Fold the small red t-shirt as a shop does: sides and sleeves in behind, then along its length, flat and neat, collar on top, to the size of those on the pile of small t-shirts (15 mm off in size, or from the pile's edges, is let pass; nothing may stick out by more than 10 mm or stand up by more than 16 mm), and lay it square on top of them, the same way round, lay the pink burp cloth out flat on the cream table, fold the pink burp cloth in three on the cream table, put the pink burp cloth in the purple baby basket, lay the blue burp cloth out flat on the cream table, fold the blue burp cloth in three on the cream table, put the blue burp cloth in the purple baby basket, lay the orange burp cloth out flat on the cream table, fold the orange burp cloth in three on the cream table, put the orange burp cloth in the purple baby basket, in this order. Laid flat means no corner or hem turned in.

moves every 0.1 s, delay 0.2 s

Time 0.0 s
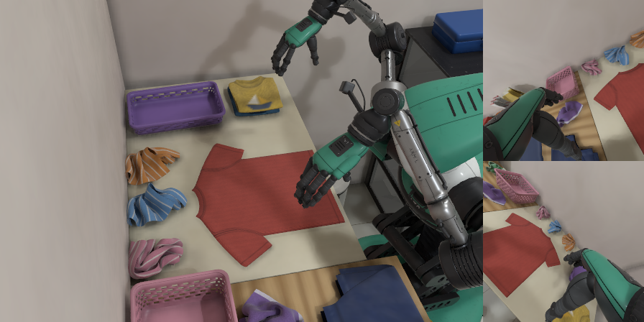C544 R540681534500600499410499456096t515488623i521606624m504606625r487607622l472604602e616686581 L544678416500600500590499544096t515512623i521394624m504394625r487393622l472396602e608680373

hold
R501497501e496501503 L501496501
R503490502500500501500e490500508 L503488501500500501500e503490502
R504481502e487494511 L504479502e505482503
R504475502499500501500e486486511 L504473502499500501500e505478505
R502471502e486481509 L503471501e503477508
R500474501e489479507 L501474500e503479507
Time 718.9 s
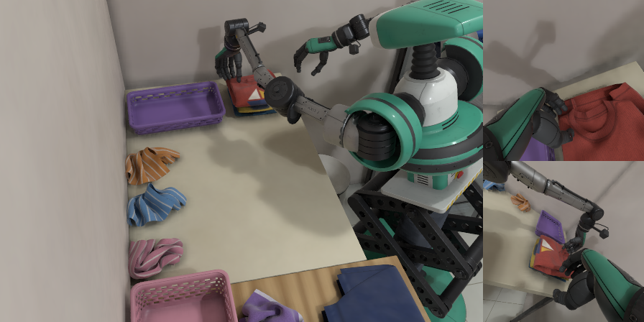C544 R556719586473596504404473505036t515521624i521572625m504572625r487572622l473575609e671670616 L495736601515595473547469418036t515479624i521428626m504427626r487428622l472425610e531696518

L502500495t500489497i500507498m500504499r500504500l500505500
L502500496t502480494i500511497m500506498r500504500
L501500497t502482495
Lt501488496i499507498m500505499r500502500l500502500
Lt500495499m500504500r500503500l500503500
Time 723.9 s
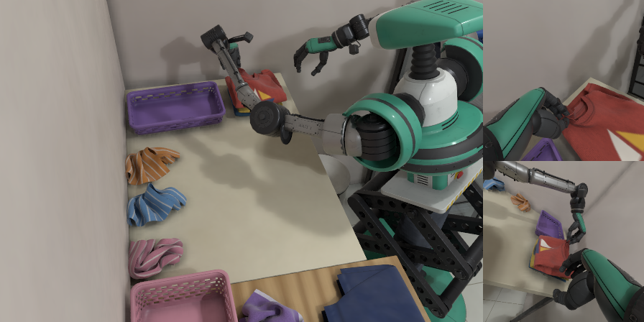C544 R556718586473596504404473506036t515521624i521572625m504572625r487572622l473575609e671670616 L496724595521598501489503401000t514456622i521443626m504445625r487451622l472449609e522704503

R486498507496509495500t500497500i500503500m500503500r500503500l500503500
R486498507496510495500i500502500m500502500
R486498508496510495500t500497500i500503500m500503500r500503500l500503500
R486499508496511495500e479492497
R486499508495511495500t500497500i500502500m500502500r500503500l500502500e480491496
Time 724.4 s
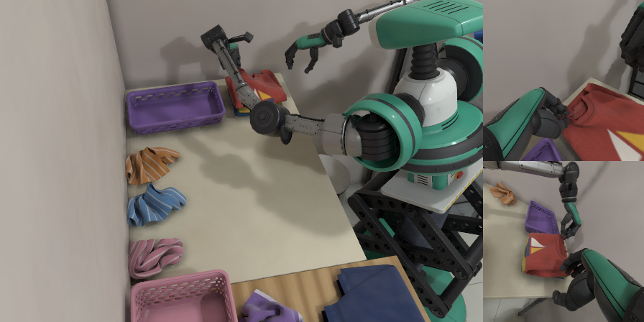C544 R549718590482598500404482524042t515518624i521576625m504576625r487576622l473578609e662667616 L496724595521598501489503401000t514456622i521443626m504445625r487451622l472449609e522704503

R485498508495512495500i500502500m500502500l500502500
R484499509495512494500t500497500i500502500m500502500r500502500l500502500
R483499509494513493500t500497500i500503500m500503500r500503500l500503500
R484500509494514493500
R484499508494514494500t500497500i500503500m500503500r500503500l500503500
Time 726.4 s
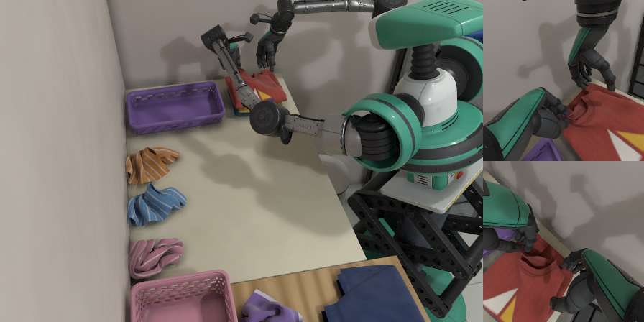C544 R522725603502593463459534584063t515508624i521586625m504586625r487586622l472589609e618669602 L496724595521598501489503401000t514456622i521443626m504445625r487451622l472449609e522704504

R500516499e499503500
R500505499
hold
hold
hold
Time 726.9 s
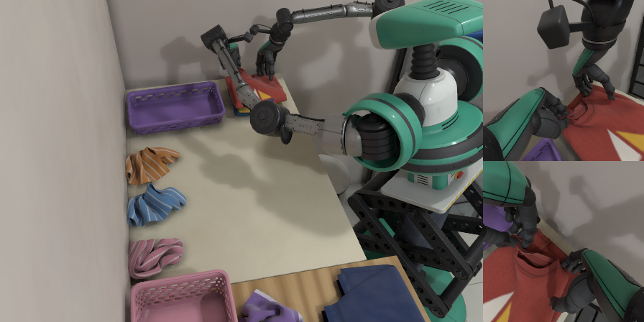C544 R522734603502593463458534584063t515508624i521586625m504586625r487586622l472589609e618672602 L496723595521598501489503401000t514456622i521443626m504445625r487451622l472449609e522704504

R500502498t500503500i500498500m500498500r500498500l500497500
R500503496t500506500m500499500r500494500l500494500
R500504494t500503500m500498500r500498500l500499500
R500503492t500505500i500495500m500495501r500495500l500496500
R500503490t500505500r500495500l500496500
R500503490i500495500m500496501
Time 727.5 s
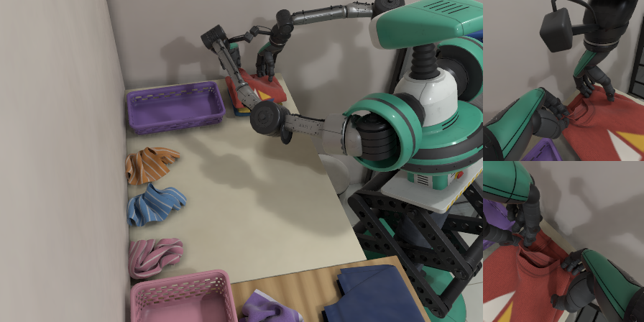C544 R522734602502593464459534585057t515512624i521584625m504584624r487583622l472585609e618672602 L496724595521598501489503401000t514456622i521443626m504445625r487451622l472449609e522704504

R500502493t500504500i500495500m500496501r500496500l500496500
Rt499500500i500499500m500500501r500497500l500496500
Rt500507499i500496499m500498500r500496500l500496500
Rt500501500i500498500m500498500r500499500l501500500
Rt500504500i500497500r500497500l500497500
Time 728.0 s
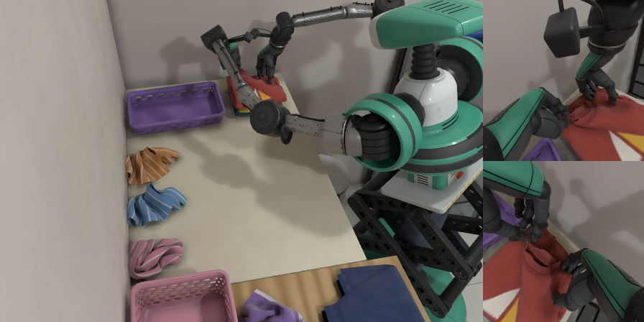C544 R522735599502593464458534585046t515517624i521577625m504578625r487576622l472577609e617672602 L496724595521598501489503401000t514456622i521443626m504445625r487451622l472449609e522704504

Rt501510499i500494500m500497500r500497500l500497500
Rt500500501i500499500m500501501r500499500l500499500
Rt500503500i500497500m500499501r500497500l500497500
Rt500501500i500498500m500498501r500496500l500496500
Rt500502499m500498500
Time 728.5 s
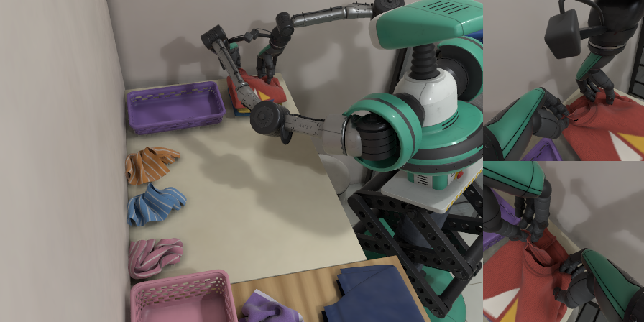C544 R522735599502593464458534584035t516524624i521573625m504575625r487572622l472574609e617672602 L496724595521598501489503401000t514456622i521443626m504445625r487451622l472449609e522704504

Rt500501500m500498500r500497500l500497500
Rr500498500
Rt499499500
Rr500499500l500499500
hold
R500498500t500498500i500501500r500502500l500502500
R500496501t500496500i500503500m500501500r500506500l500506500
R500495501t500495500i500504500m500502500r500507500l500508500
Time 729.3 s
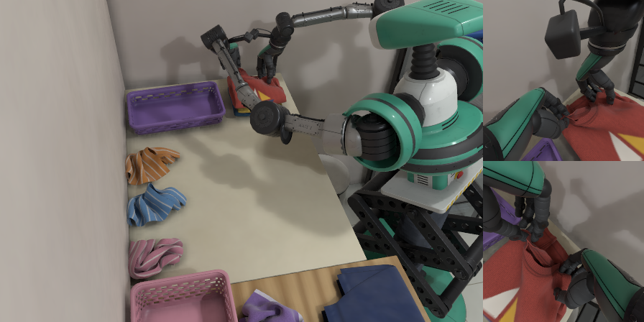C544 R522735599502593463458534584032t515525624i521570625m504573625r488567622l472569610e617672602 L496724595521598501489503401000t514456622i521443626m504445625r487451622l472449609e522704504

R500495501t500501500i500499500m500497500r500501500l500501500
R500498501t501505500i500497500m500499500r500495500l500495500
R499500501t501512499i500493499m500497500r500495500
R499501501t500503500i500497500m500497500r500496500l500498500
R499501501t499502501i500496501m500493501r500495500l500495500
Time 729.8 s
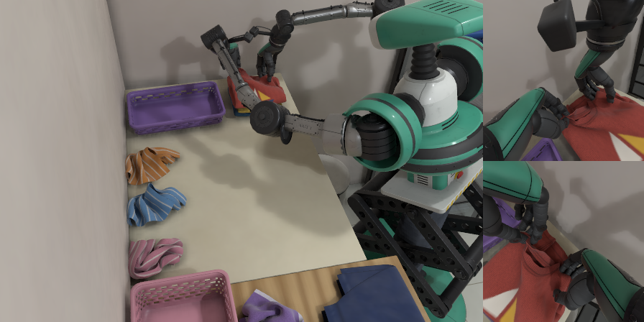C544 R522733599502593463458534584033t515523624i521571625m504572625r487570622l472573610e617672602 L496724595521598501489503401000t514456622i521443626m504445625r487451622l472449609e522704503

R499501501t499500501i500497501m500496501r500495500l500494500
R499501501t500505501i500495500m500494500r500494500l501494500
R499500501i500493499m500494499r500495500l501494500
R499500502t500505500i500494500m500494500r500494500l500494500
R499501502t500506500i500495500m500495500r500494500l500494500
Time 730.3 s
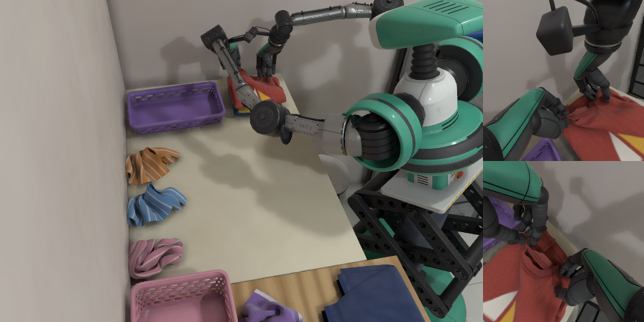C544 R521734600502593463458534584021t515529625i521565626m504566626r487563622l472564610e617673601 L496724595521598501489503401000t514456622i521443626m504445625r487451622l472449609e522704504

R499501501t500506500i500495500m500495500r500494500l500494499
Rt500506500i500494500m500494500r500494500l500494499
Rt500507500i500494500m500494500r500494499l500494500
Rt500508499i500493499m500494499r500494499l500495500
R500499500t500510498i500492498m500493499r500495500l500496500
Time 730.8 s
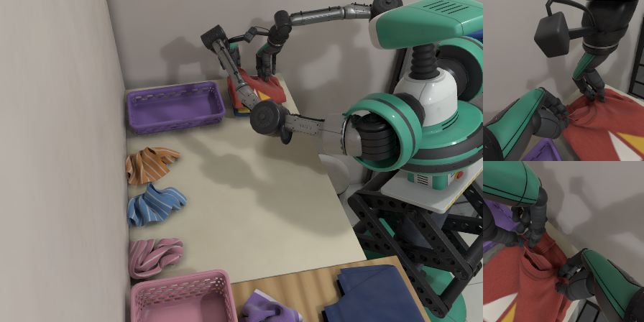C544 R520734601502593463458534584006t515536625i521557626m504557626r487553622l472555609e616673601 L496724595521598501489503401000t514456622i521443626m504445625r487451622l472449609e522704504

R500496499502501501500t500505498i499491498m500493499
R500493499503501501500i499496499m500493499
R501490499504500502500t501513496i499493498m501496498
R501488498505500502500t502523493i499490496m501495497
R501488498505500502500t503531488i498485493m501493495
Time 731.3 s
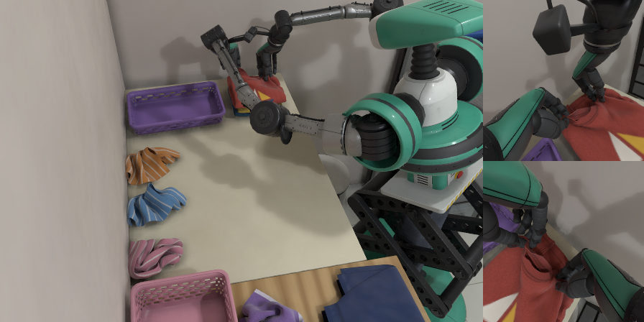C544 R520733601501594465459532585001t515536626i522553626m503551627r487547622l472549609e616672601 L496724595521598501489503401000t514456622i521443626m504445625r487451622l472449609e522704504

R501488498505500502500
R501490499504500502500
R500492499504500502500e501491498
R500495499
hold
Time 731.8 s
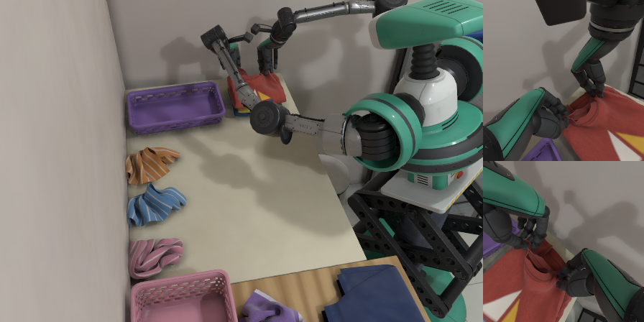C544 R521728600497596473457523588000t515540625i520555626m503552626r487547622l472549609e618668601 L496724595521598501489503401000t514456622i521443626m504445625r487451622l472449609e522704504

hold
hold
R501498500 L501499499
R503492496501498501500 L503493495501500501500
R505485492503497502500 L505487490502501502500
R507481489503497502500 L506484487502501502500
